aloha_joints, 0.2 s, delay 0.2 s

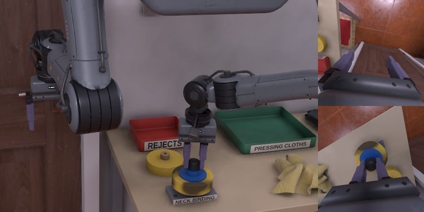R joints -20 20 -45 106 4 -77 60, 178 -85 108, 0 0 -100, 27 96 0, 31. L joints -29 -3 6 124 3 -95 -9, 265 276 218, 0 0 -100, 0 100 0, 94. Torso joints 696. Base. Camera -936 372 819, 87 -27 -42, -28 -96 5
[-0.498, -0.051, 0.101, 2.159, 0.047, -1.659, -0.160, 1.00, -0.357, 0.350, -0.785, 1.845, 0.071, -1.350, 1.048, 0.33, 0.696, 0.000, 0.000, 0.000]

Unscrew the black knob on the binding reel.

[-0.496, -0.051, 0.104, 2.160, 0.047, -1.660, -0.162, 1.00, -0.270, 0.402, -0.804, 1.833, -0.327, -1.345, 0.618, 0.00, 0.696, 0.000, 0.000, 0.000]
